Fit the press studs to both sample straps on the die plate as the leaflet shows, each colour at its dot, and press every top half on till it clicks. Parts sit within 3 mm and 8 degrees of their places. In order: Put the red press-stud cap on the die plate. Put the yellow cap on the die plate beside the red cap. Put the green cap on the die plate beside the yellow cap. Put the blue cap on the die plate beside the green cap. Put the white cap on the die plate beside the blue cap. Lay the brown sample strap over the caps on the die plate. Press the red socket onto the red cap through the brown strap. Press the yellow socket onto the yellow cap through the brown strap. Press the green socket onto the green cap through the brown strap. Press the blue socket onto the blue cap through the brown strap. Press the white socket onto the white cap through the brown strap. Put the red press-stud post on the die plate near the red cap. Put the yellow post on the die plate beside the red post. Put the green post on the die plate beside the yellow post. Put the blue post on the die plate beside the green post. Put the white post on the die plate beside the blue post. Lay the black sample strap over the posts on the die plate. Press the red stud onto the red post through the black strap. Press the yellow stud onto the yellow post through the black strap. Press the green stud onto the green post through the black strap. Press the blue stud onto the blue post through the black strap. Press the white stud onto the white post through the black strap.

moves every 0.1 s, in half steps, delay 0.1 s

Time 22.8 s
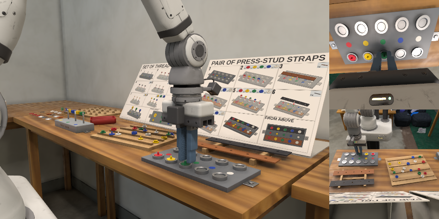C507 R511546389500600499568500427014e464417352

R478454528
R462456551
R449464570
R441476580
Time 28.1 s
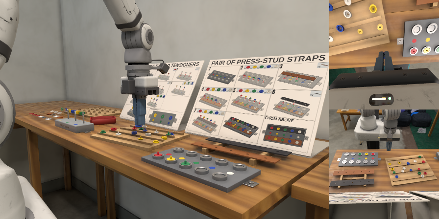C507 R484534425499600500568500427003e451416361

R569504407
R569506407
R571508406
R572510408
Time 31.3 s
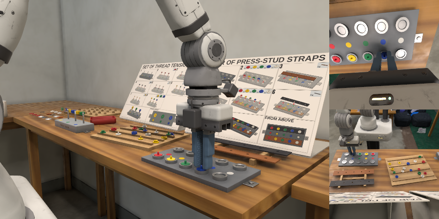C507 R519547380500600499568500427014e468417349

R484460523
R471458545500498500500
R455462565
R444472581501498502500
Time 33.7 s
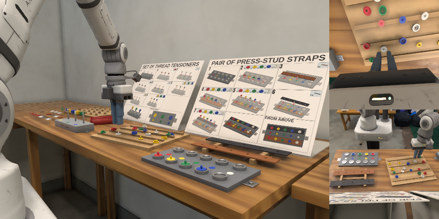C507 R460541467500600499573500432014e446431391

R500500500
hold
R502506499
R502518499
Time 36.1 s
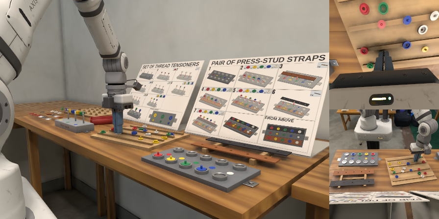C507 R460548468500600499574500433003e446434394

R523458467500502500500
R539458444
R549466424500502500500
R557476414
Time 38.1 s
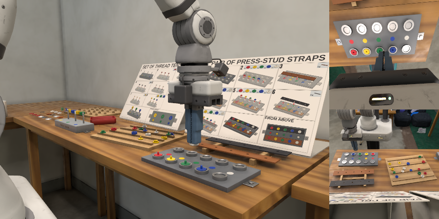C507 R516537384500600501569501427003e459414347

R544512437
R531512457
R519512472500502500500
R511506488
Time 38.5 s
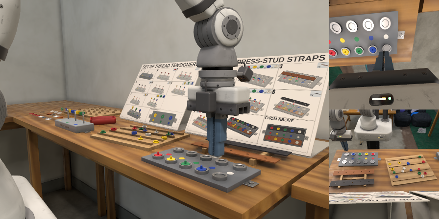C507 R525539372499600500568500427003e464415344

hold
R500500500
hold
R500502500
R501512502
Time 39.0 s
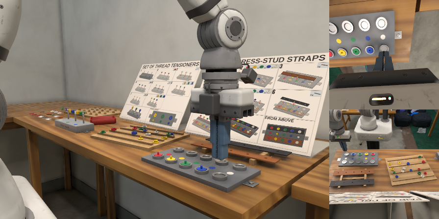C507 R525540371499600500568500426003e465415343

R501526502
R500532500
R500528500
R497520500
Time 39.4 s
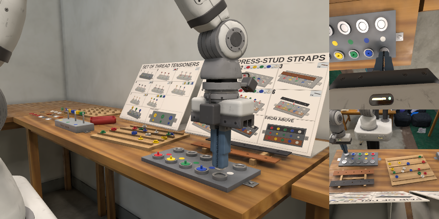C507 R526545371499600500568500426003e468417345

R500514500
R500508500
R500506500
hold
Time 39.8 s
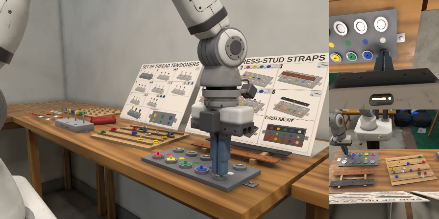C507 R526548371499600500568500426003e471418346

hold
hold
R500498500500500500511
hold
hold
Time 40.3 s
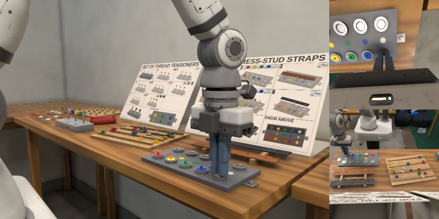C507 R526548371499600500568500426010e471418346

hold
R500498500
R500490500
R500480500500494500505
R500468503500484500500
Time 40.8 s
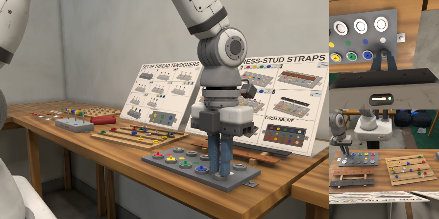C507 R526547371499600500568500426014e470418346

R504460512500472500510
R511458526500462500500
R519462541500452500505
R523472550500444500500
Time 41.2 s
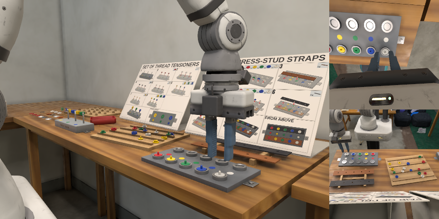C507 R527540374499600500580500440024e466416345

R523482554500440500505
R525490556500440500500
R525496556500440500504
R526500558500440500500
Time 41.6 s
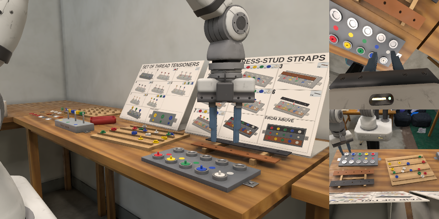C507 R531535385499600499598501479034e469418349

R526504558500440500505
R526508558502440499500
R525510556502440499505
R523514554500440500500
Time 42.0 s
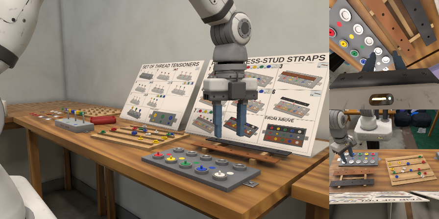C507 R537536397500600499597501523043e474422356

R521516551500444500500
R518518543500452500500
R512516531500460500500
R508514519500470500500
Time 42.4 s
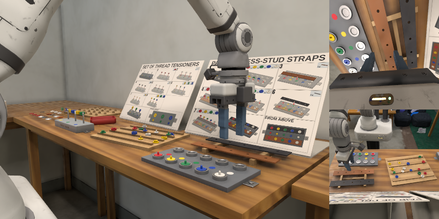C507 R541539408500600499580501559048e480427363

R506510508502482499500
hold
hold
R500500500
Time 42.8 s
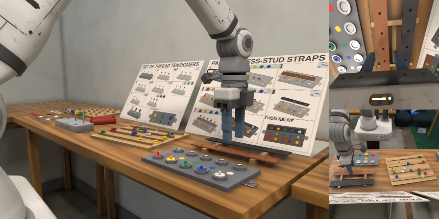C507 R543542411500600499570500571048e482429365

hold
R498508501
R496520501
R494528502
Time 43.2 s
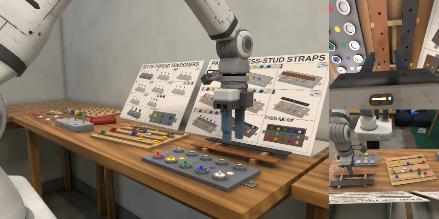C507 R542543411500600500571500571048e482429365

R496528501
R498524501
R500518500
R500512500
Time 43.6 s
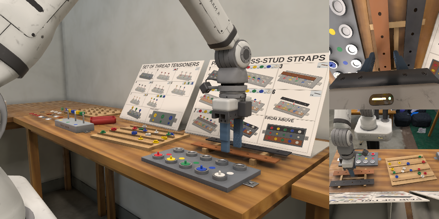C507 R542548411500600500571500571048e483431367

hold
R500502500
R500500500500500500481
hold
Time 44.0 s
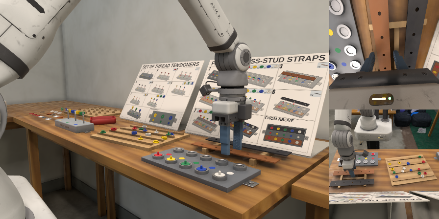C507 R542550411500600500571500571048e484432367

hold
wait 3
R499500498500500500494
hold
hold
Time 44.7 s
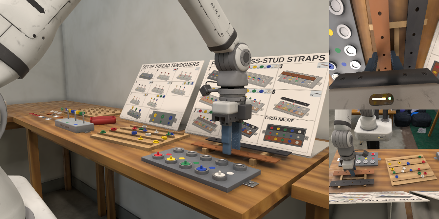C507 R542550411500600500571500571034e484432367

hold
R500490500
R497478500
R492462496
R485452489
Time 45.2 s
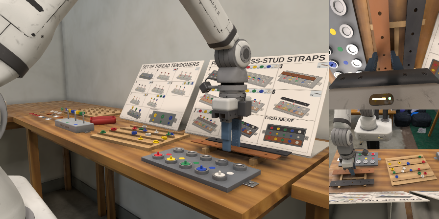C507 R541547411500600500571500571034e483431367

R463450472500502500500
R443456457
R429472447501502502500
R425490445500502503500
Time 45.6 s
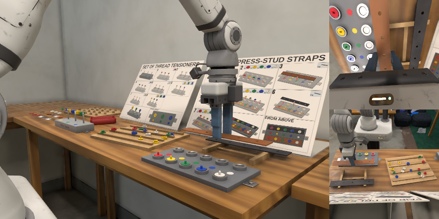C507 R532537404500600500571500570034e475423360

R425504445498502501500
R426510447498502501500
R433516454500502500500
R446522462500502500500
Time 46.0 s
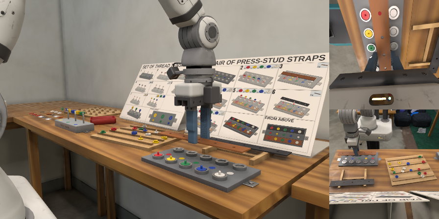C507 R517538393500600500573501569034e464416352

R464522474498502501500
R480518485
R494510495
hold
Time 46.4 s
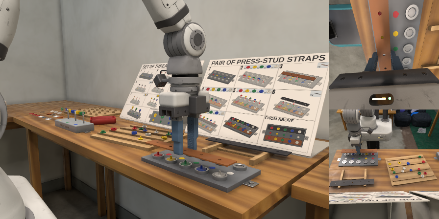C507 R510542388499600499573501568034e460415349

R500500500
hold
R500502500
R502508499
R502518499
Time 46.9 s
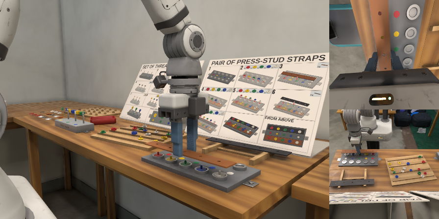C507 R510543388499600499573501568034e460415350

R502520499
R503516500
R502512499
R500510500502502499500
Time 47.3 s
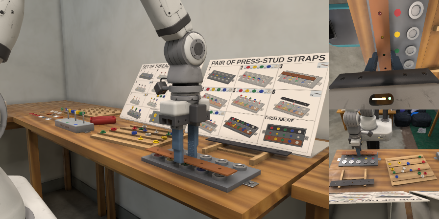C507 R511547388499600499573501568034e463416351

R500508500
R500506500500500500500
R500504500
R500502500
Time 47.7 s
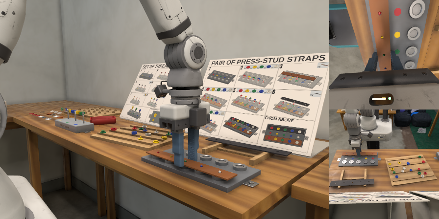C507 R511548388500600500574501568034e464417352

hold
hold
R500500500500500500513
hold
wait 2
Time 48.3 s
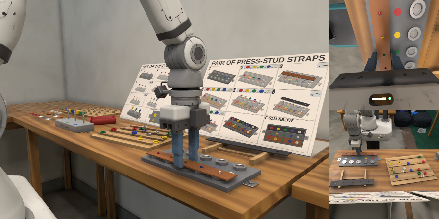C507 R511548388500600500574501568041e464417352

hold
hold
R500494500
R500484500
R493470507500504500481
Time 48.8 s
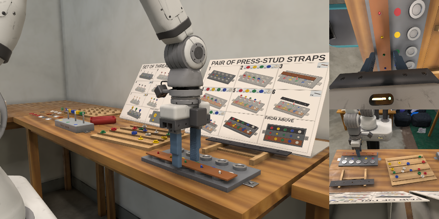C507 R511548388500600500574501568047e464417352

R484458523500512500500
R472456547500522500500
R457462571500530500500
R448470586500536500500
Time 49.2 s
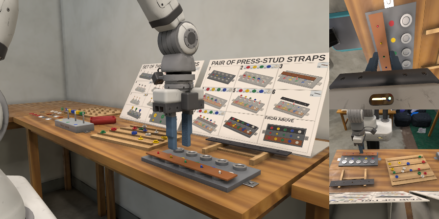C507 R506540394500600499581500559028e458415350

R444478591500542500500
R442486592501546502500
R442492595501546502500
R442494595501546502500
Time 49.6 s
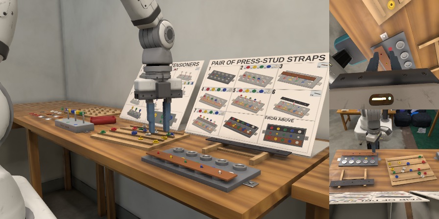C507 R494535414500600499595500531028e454415356

R443496593503546500500
R443498593501546502500
R443500593500546500500
R443502593500546500500
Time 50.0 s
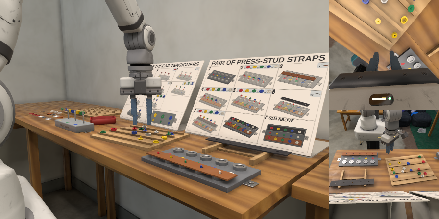C507 R482534433500600499600500498028e452418365

R443504593503546500500
R443504593503546500500
R443506593501546502500
R442508592501546502500
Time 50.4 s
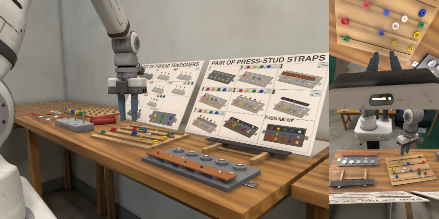C507 R470535453500600499594500465028e449423378

R443510593500546500500
R448512586500544500500
R454514574501538502500
R466512556503530500500
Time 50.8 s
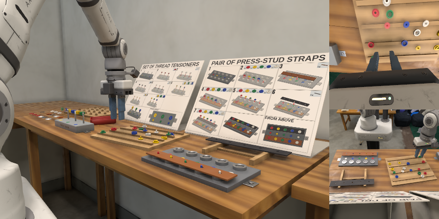C507 R458538472500600499578499437028e445431391

R478512538502522499500
R488510521500514500500
R496506508501506502500
hold
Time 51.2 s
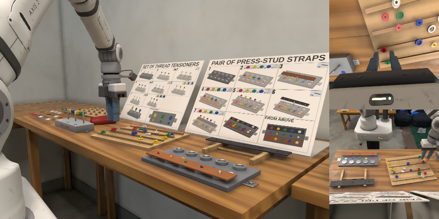C507 R454540479500600499568499427028e443437398

hold
hold
R500512500
R500524500
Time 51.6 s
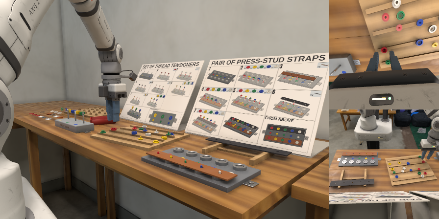C507 R454540479500600500568500427028e443437398

R500530500
R500528500
R500522500
R500516500
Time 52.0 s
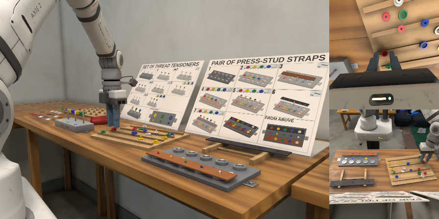C507 R454546479500600500568500427028e444439400

hold
R499504498
R499502498500500500473
hold
